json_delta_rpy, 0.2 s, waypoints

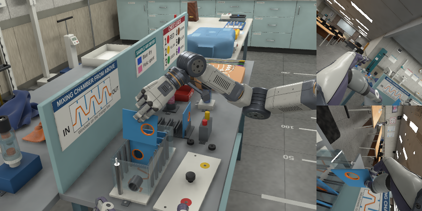R 655 -255 241, 71 -12 -70, 24 97 8, 0, tips 14 40 124, 23 52 126, 6 54 125, -10 43 56, -22 42 51. L 563 234 367, 35 -94 -3, -90 -32 -31, 96, tips 15 12 123, 21 -106 124, 4 -106 125, -13 -107 122, -28 -104 102. Base. Camera 501 525 674, 11 -89 -45, -99 -10 -4

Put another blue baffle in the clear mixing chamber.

{"right": {"position": {"x": 1.1, "y": -0.1, "z": -2.5}, "rotation": {"roll": 0.4, "pitch": -0.2, "yaw": -0.5}, "thumb": {"thumb_x": 4.3, "thumb_y": 27.6, "thumb_z": -12.5}, "index": {"index_x": -3.5, "index_y": -15.4, "index_z": -6.9}, "middle": {"middle_x": -1.0, "middle_y": -11.4, "middle_z": -6.0}, "ring": {"ring_x": 0.2, "ring_y": -0.1, "ring_z": 0.0}, "little": {"little_x": 0.5, "little_y": -0.3, "little_z": 0.4}}, "left": {"position": {"x": -0.1, "y": -0.2, "z": 0.1}}, "base": {"forward": 0.0, "left": -0.1, "turn_left": 0.0}}
